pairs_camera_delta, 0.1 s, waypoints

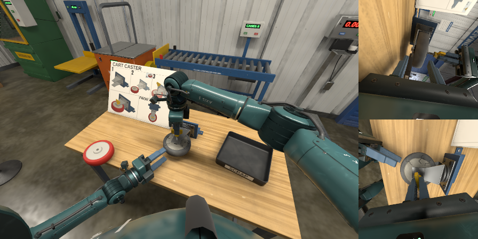R -9 45 570, 0 75 66, 6 -66 75, 7. L -68 148 579, 72 -43 55, 2 -77 -64, 50. Base. Head 6 42. Camera 551, 0 -74 -67

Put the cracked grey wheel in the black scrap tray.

R: position x=+0 y=-8 z=-7 rotation rx=+0.0 ry=+6.3 rz=+5.7 grip=-7 | L: position x=+9 y=-7 z=+7 rotation rx=+0.2 ry=-0.2 rz=+0.5 | base forward=+0 left=+0 turn_left=+0.0 | head pan=-0.1 tilt=+0.0
